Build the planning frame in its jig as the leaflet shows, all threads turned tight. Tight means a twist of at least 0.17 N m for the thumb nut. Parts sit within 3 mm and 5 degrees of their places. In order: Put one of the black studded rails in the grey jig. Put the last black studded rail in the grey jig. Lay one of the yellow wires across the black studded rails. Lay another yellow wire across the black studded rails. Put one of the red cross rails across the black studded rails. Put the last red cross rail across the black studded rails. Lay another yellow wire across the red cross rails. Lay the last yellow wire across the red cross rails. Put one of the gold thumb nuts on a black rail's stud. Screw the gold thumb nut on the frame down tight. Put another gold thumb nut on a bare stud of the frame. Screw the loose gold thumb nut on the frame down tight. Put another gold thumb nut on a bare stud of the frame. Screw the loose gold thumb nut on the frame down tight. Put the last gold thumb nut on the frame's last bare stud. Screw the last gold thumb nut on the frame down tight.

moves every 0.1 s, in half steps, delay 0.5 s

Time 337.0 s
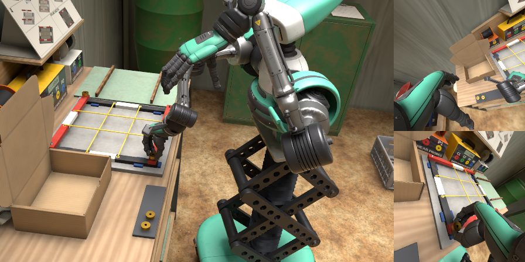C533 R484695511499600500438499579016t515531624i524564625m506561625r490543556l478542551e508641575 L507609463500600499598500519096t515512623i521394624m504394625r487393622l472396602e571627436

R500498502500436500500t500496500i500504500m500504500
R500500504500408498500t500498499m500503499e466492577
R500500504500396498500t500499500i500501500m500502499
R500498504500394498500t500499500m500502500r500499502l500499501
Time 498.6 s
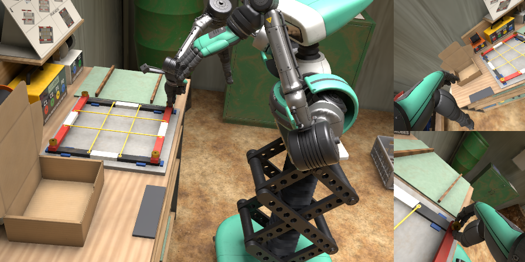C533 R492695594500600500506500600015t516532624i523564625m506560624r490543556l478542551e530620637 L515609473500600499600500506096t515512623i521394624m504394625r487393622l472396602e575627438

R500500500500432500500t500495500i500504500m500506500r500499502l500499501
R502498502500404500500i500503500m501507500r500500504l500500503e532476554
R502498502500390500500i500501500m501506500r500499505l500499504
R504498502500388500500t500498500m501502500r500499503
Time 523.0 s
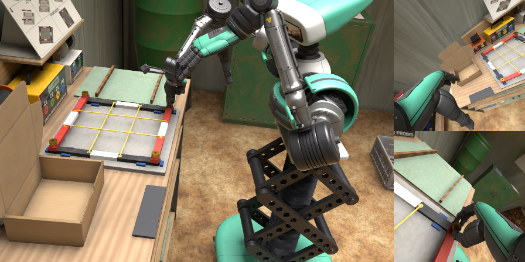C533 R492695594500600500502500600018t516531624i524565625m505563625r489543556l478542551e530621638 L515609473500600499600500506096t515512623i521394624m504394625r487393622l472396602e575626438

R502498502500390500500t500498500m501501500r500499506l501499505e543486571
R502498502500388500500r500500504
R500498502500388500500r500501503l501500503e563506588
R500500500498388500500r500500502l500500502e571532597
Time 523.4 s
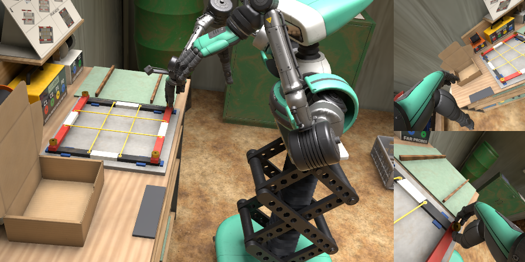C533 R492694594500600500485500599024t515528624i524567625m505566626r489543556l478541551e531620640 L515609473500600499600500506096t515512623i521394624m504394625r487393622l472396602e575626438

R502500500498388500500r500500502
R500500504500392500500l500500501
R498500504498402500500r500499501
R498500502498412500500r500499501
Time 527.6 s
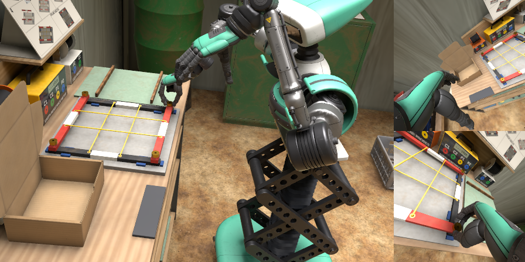C533 R491695594499600499409500542015t515531624i524561625m506562625r490540559l479539554e543633664 L515609473500600499600500506096t515512623i521394624m504394625r487393622l472396602e574627438

R500498498500560500500r499501499
R500498500500522500500t502511497i498494498r500501499
Rt503511497m500491496r500502499
hold
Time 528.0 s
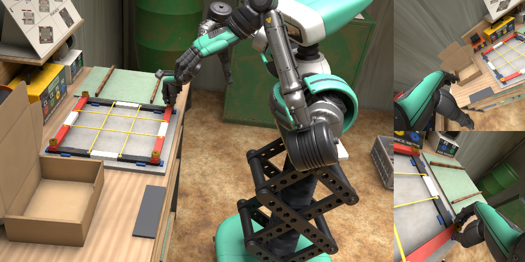C533 R491695594500600500464500593016t515531624i524562626m506563625r490541557l478541552e532627647 L515609473500600499600500506096t515512623i521394624m504394625r487393622l472396602e574627438

Rt502512496
Rt502513496i499493498
R500496498
Rm500491496
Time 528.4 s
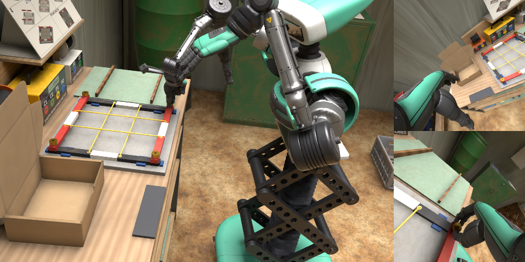C533 R491695594499600500509500600016t514531624i524562625m506563625r490542556l478542551e529620637 L515609473500600499600500506096t515512623i521394624m504394625r487393622l472396602e575626438

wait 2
R500496498500498500500t501507498i499497499m500495498
R500496500500496500500t499500500i500499500m499500500
R500496500500494500500t500499500i500501500m500501500
R500498500500490500500t500498500i500502500m500501500
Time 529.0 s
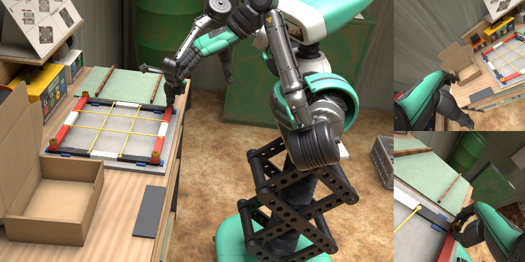C533 R491695594500600500509500600016t515531624i525562625m506563625r490543556l478542551e529620637 L515609473500600499600500506096t515512623i521394624m504394625r487393622l472396602e575626438

R500498500500478500500t500498500i500502500m500502500
R502498500500464500500t500497500i500503500m500502500
R502500500500438500500t500496500i500505500m500505499r500498504l500499503e516484525
R500500500500414500500i499504500m500504500
R500500502500402500500i499503500m500502500r500498507l501498506e534484560
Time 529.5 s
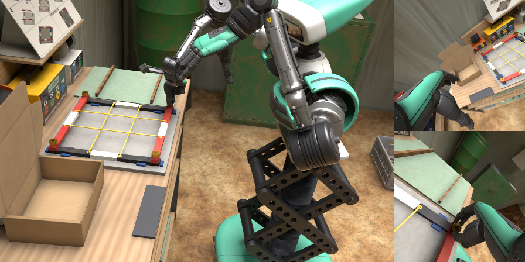C533 R491695594500600500506500600019t515530624i525563626m506564626r490543556l478542551e530620637 L515609473500600499600500506096t515512623i521394624m504394625r487393622l472396602e575626438

R502498502500400500500r500500504l501499503
R504500502500400500500r500500504e550496577
R504500502500400500500t500499501r500500502l500500502
R502500500500400500500r500500502e561542592
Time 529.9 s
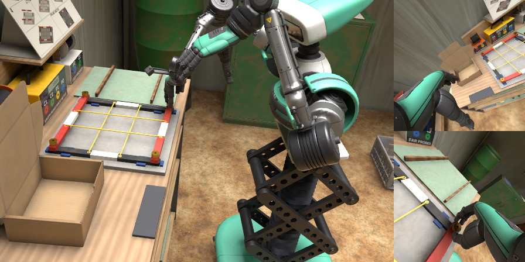C533 R491694594500600500477500597025t515527624i525566626m506567626r490543556l478541551e532618640 L515609473500600499600500506096t515512623i521394624m504394625r487393622l472396602e575627438

R500500502498400500500r500500502e567562591
R500500504498400500500l500500502
R500500504500400500500r500499501
R498500504500410500500l501500501
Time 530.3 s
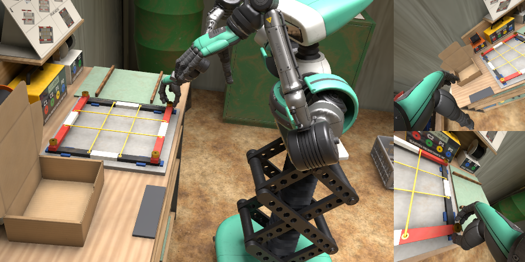C533 R491695594500600500417499556029t515525624i524569626m506569626r490541563l479539556e540616655 L515609473500600499600500506096t515512623i521394624m504394625r487393622l472396602e575627438

R496500502498420500500
R496500502498440500500
R498498502498472500500
hold
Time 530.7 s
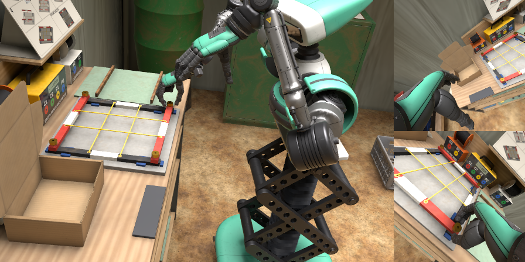C533 R492694594500600501401500484030t515524625i524569626m506569626r490541565l478539558e554625672 L515609473500600499600500506096t515512623i521394624m504394625r487393622l472396602e575627438

hold
R500500500
hold
hold
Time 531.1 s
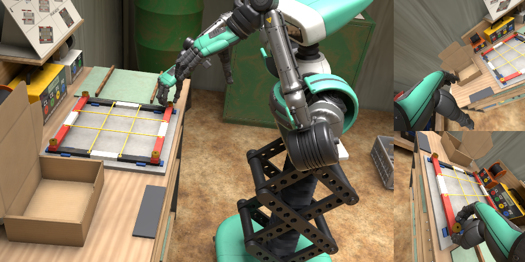C533 R492694594499600501427500432030t515524625i524569626m506569626r490540566l479539559e560629677 L515609473500600499600500506096t515512623i521394624m504394625r487393622l472396602e575627438

R500502502
hold
hold
hold
R502502500t500506500i500494500m500495500
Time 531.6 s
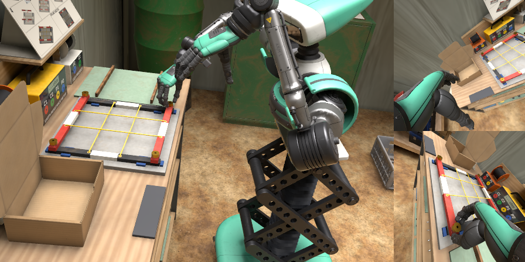C533 R491694594499600500429499430030t515524625i524569626m506569626r490540566l479539559e560630677 L515609473500600499600500506096t515512623i521394624m504394625r487393622l472396602e575627438

hold
R502502500500502500500t500506500i500494500m500494500e500510504
R502500500500506500500t500505500i500496500m500494500e502512504
R502500502500510500500t501508498i499495499m500496499
R502500502500514500500t503524491i498488495m500489494r500500498l500500498
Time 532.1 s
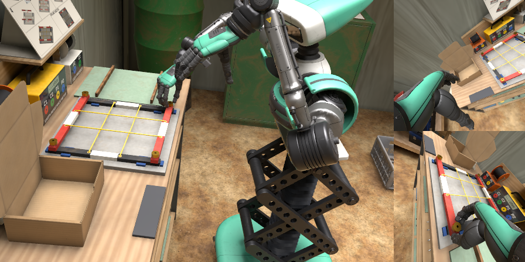C533 R491695595499600500429499430030t515524625i524569626m506569626r490540566l479539559e560630677 L515609473500600499600500506096t515512623i521394624m504394625r487393622l472396602e575627438

R500500502500520500500t505535483i497481492m499482490r500500497
R500498500500528500500t504531485i497483493m499483491r500500497l501500497
R500498500500532500500t504530486i497483494m500485493r500500497
R500498500500532500500t505530486i496482493m501485493r500500497l501500498
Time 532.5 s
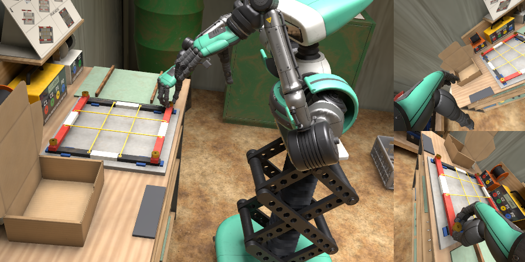C533 R492695594499600500427499432019t514530625i524564626m506564626r490540566l479539559e560631678 L515609473500600499600500506096t515512623i521394624m504394625r487393622l472396602e575627438

R500498498500532500500r500500497l500500498
R500498498500532500500t505529487i496483494r500500497l500500498
R502498500500532500500t505528488i497484494m499486494l500500498
R502498500500532500500t505527488m499487494r500501497l500501498e483490485
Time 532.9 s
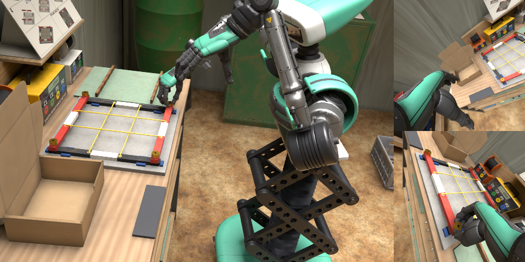C533 R492695595499600500416499445014t514534624i524563625m505562624r490540563l479539557e560631678 L515609473500600499600500506096t515512623i521394624m504394625r487393622l472396602e575627438

R500498500500532500500t505525489i497485494l500501498
R500498500500530500500t505525490i497485495m500488495
R500498498500530500500t504524490i497486495r499501499l500501499
R500498500500532500500
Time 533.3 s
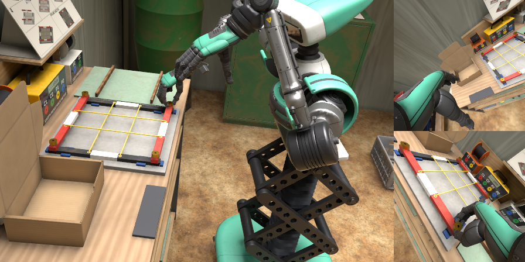C533 R492695595499600500406499467014t514533624i524563625m506563625r490540559l479539554e558631676 L515609473500600499600500506096t515512623i521394624m504394625r487393622l472396602e575627438

R500498500502532500500e476488480
R500498500502530500500t505524490r500502499l500501499
R500498500500524500500
R500498500500516500500
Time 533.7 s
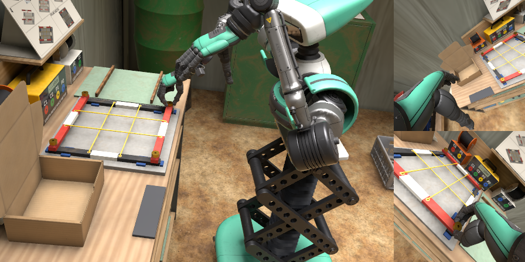C533 R492695594499600500401499490014t514533624i524563625m506563625r490541557l479540552e554629674 L515609473500600499600500506096t515512623i521394624m504394625r487393622l472396602e575627438

R500498500500512500500
R500498500500510498500t506525490i497485495
R500498502500510498500
R500498502500510500500
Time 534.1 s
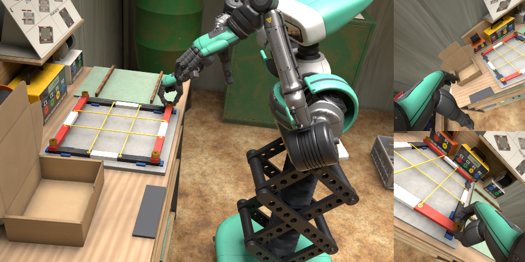C533 R492695594499600500401499513014t513533624i524563625m506563625r490543556l478542551e549627669 L515609473500600499600500506096t515512623i521394624m504394625r487393622l472396602e575627438

R502498500500512500500e491492487
R500498500500512500500
R500500502500496500500
R500498502500490500500t508525490i497486495
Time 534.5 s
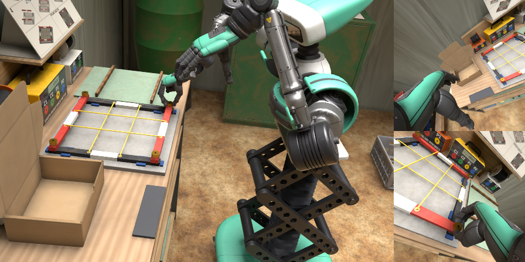C533 R492695594500600500402500521014t513533624i524562625m506563625r490543556l478542551e547627667 L515609473500600499600500506096t515512623i521394624m504394625r487393622l472396602e575627438

hold
hold
hold
R502500500500508500500t507524491m500489496
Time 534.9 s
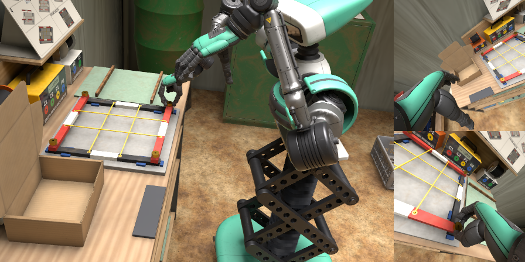C533 R492695594499600500404499528014t513533624i524562625m506563625r490543556l478542551e545626665 L515609473500600499600500506096t515512623i521394624m504394625r487393622l472396602e575627438

R502498500500514500500t507523491i497487495
R500498500500516500500
R500500500500516500500t507522491
R502498500500516500500
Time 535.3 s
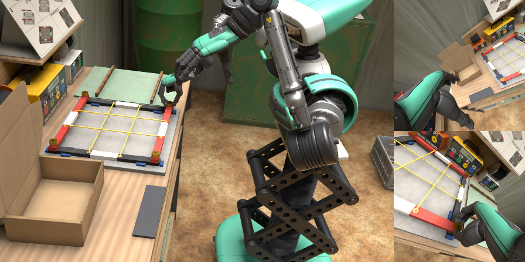C533 R492695594499600500403499524014t514533624i525562625m506563625r490543556l478542551e546626667 L515609473500600499600500506096t515512623i521394624m504394625r487393622l472396602e575627438

R500498500500518500500
R500500500500518500500
R500498500500516500500t507524491m499489495
R500498500500516500500t508525490i497486495
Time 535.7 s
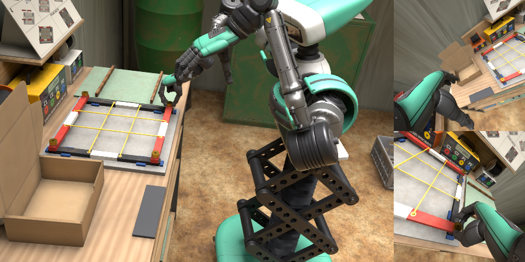C533 R492695594499600500406499533015t514533624i525562625m506563625r490543556l478542551e545626665 L515609473500600499600500506096t515512623i521394624m504394625r487393622l472396602e575627438

R500498500500516500500
R500498500500512500500
R500498502500508500500
R502498502500506500500
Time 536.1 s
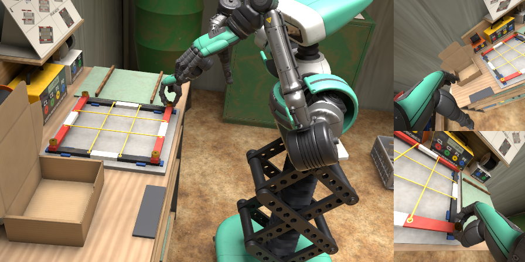C533 R492695594499600500410499544015t514532624i525562625m506562625r490543556l478542551e542626662 L515609473500600499600500506096t515512623i521394624m504394625r487393622l472396602e575627438

R502498500500506500500
R500498500500508500500
hold
R500498502500506500500t509526490m500489495
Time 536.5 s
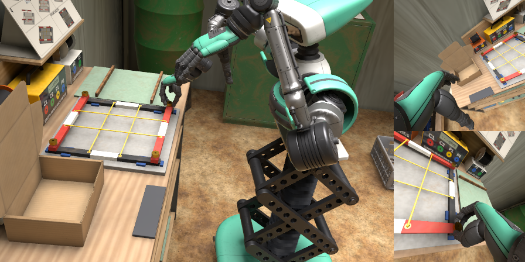C533 R492695594499600500415499552014t513533624i525561625m505562625r490543556l478542551e540626660 L515609473500600499600500506096t515512623i521394624m504394625r487393622l472396602e575627438

R500498502500506500500
R500498500500506498500
R500498500500508500500
R500498502500508500500t510525490
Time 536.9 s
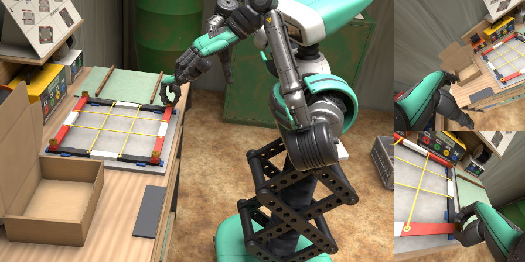C533 R492695594499600500417499556014t513533624i525561625m505562625r490543556l478542551e540626659 L515609473500600499600500506096t515512623i521394624m504394625r487393622l472396602e575627438

R500498502500506500500
R500498500500506500500
R502498500500506500500
R502498502500506500500
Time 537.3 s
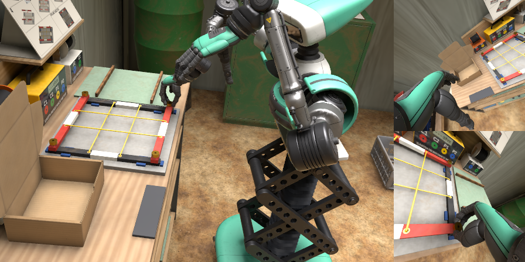C533 R492695594499600500419500559014t513533624i525561625m505562625r490543556l478542551e539626658 L515609473500600499600500506096t515512623i521394624m504394625r487393622l472396602e575627438

R500498502500506500500t510524490m500489495
R500498502500508500500
R500498502500508500500
R500500500500496500500
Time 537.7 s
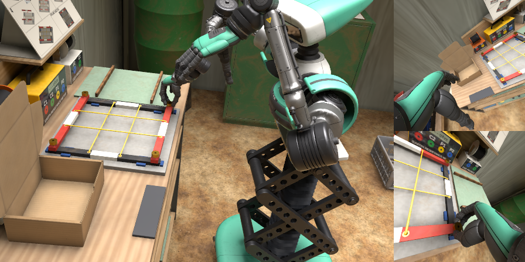C533 R492695594499600500422499562014t514533624i525561625m505562625r490543556l478542551e538626657 L515609473500600499600500506096t515512623i521394624m504394625r487393622l472396602e575627438

R500500500500494500500
hold
Ri496486494
hold
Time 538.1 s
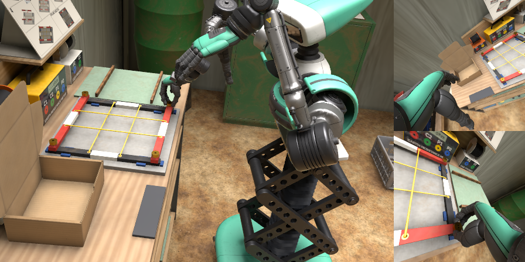C533 R492695594499600500425499566014t514533624i525561625m505562625r490543556l478542551e538626656 L515609473500600499600500506096t515512623i521394624m504394625r487393622l472396602e575627438

R500498500500504500500
R502498502500508500500t510526489i496485494
R502498500500510500500t510528488i496484494m500488494
R500498500500512500500
R500498502500512500500
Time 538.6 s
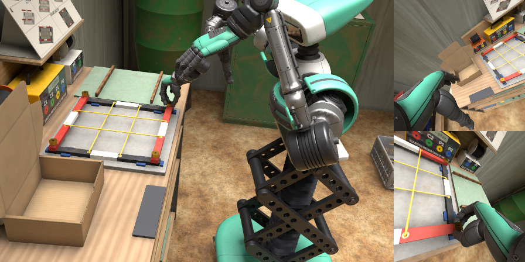C533 R492695594499600500423499564014t515533624i525561625m505562625r490543556l478542551e538626657 L515609473500600499600500506096t515512623i521394624m504394625r487393622l472396602e575627438

R502498502500512500500
R502498502500510500500
hold
hold
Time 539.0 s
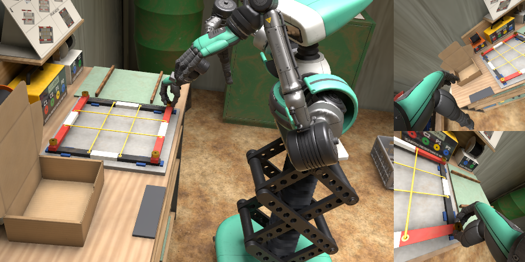C533 R492695594499600500426499567014t515533624i524562625m505563625r490543556l478542551e537626656 L515609473500600499600500507096t515512623i521394624m504394625r487393622l472396602e575627438

hold
hold
hold
Rt505515495i498491497m500493497
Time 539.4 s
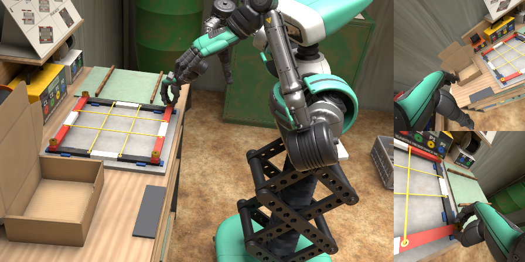C533 R492695594499600500431500572014t515533624i524562625m505563625r490543556l478542551e536627655 L515609473500600499600500506096t515512623i521394624m504394625r487393622l472396602e575627438

R500498502t501500500i500499500m500499500
Rt500499500i500501500m500501500
R502500500500502500500t501499500i500502500m500502500
R502500500t501499500i499502500m500502500
Rt501498500i499502500m500503500
Rt501490500i499509500m500508500r500498503l500498503
Rt500486500i500516499m500514500r500497504
Rt500483500i500518500m501517500r500498507l501498506
Rt500483500i500517500m501518500l501500504
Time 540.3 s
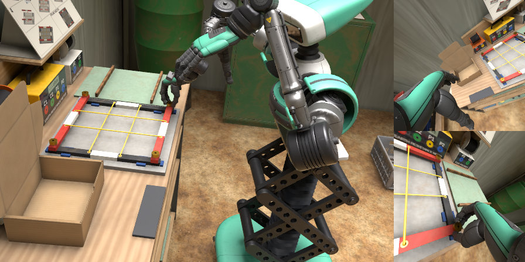C533 R492695594499600500431500573019t514530624i525564625m505565625r490543556l478542551e536627654 L515609473500600499600500506096t515512623i521394624m504394625r487393622l472396602e575627438

Rt500486500i500511500r500499503l501500502
Rr500500502l500500502
Rr500500502
Rr500500502
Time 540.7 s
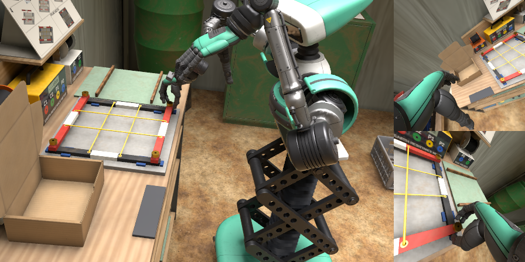C533 R492695594499600500431500573042t515519624i524577625m506576625r490541559l478540553e536627654 L515609473500600499600500506096t515512623i521394624m504394625r487393622l472396602e575627438

Rr500500502l500500501
hold
Rl501500501
hold
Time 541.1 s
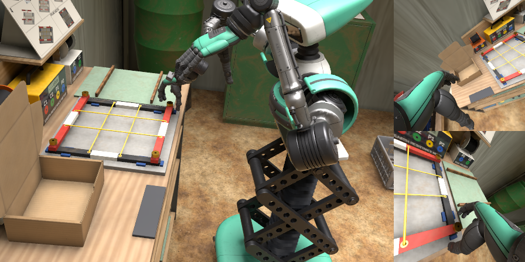C533 R492695594499600500431500573072t515503624i524590625m506590625r490540564l478540558e536627654 L515609473500600499600500506096t515512623i521394624m504394625r487393622l472396602e575627438

hold
Rl500499501
R498486500
R498464498
R487442491502496500500e506472496
R471430482502494498500e499466480
R458424475500492498500
R452420469500490500500
R452424471500488502500
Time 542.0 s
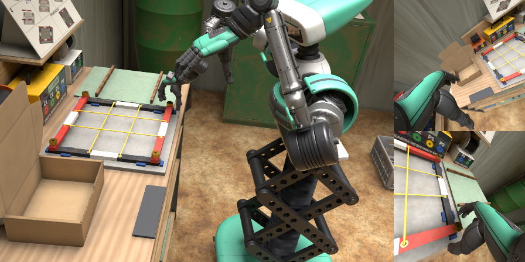C533 R492694594499600500431500573073t515502624i524591625m506591625r490540566l479539560e536626654 L515609473500600499600500506096t515512623i521394624m504394625r487393622l472396602e575627438

R460440477500490500500
R475460486500494500500
R490482495
hold
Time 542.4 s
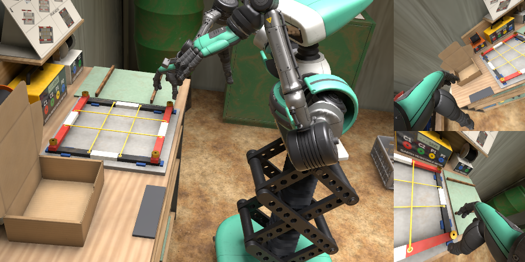C533 R486680590500600500429500570073t515502624i524591625m506591625r490540566l479539560e536620651 L515609473500600499600500506096t515512623i521394624m504394625r487393622l472396602e574627438

hold
R502500500
hold
hold
